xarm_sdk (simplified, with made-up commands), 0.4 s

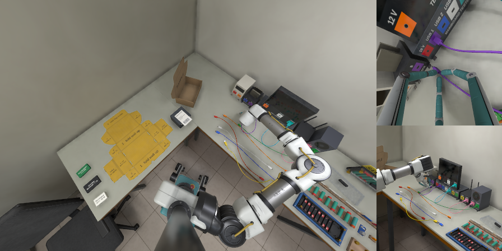R 792 -219 25, 66 -17 -73, -71 19 -68, 12, tips 0 -13 198, 11 6 198, -10 6 198. Base. Camera 165 17 928, 34 16 -93, 42 -91 -1
arm.set_servo_cartesian([791.8, -219.3, 25.5, -137.3, 0.0, -104.7])
arm.set_gripper_position(58)
arm.move_thumb(0.0, -13.1, 198.4)
arm.move_index(10.8, 6.0, 197.8)
arm.move_middle(-10.1, 5.7, 198.1)
base.move(0.0, 0.0, 0.0)

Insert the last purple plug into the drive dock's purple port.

arm.set_servo_cartesian([791.3, -217.6, 12.7, -137.9, 0.1, -104.5])
arm.set_gripper_position(31)
arm.move_thumb(0.0, -10.8, 199.3)
arm.move_index(8.9, 5.1, 199.3)
arm.move_middle(-7.3, 4.2, 199.7)
